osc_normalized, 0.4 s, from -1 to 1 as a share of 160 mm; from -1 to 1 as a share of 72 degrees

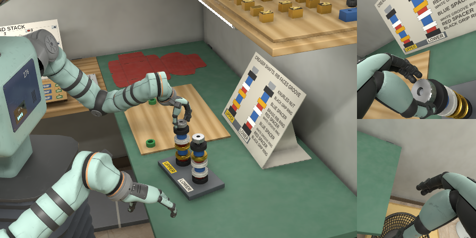R 441 -222 1056, 0 35 -94, 100 0 0, 81, tips 13 -10 103, 18 89 104, 3 90 105. L 448 313 985, 1 -1 -100, -48 -88 0, 46, tips 12 -10 105, 20 -68 106, 6 -69 105. Base. Camera 642 -1045 1765, -13 86 -49, 99 12 -6

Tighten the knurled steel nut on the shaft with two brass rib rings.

[-0.002, 0.003, 0.001, 0.000, 0.000, 0.000, -1.00, 0.000, 0.000, 0.000, 0.000, 0.000, 0.000, 0.000, 0.000, 0.000, -0.002, 0.003, 0.000, 0.000, 0.000, 0.000, -0.04, -0.001, -0.017, 0.000, 0.003, 0.019, 0.005, 0.000, 0.019, 0.000, 0.000, 0.000, 0.000]
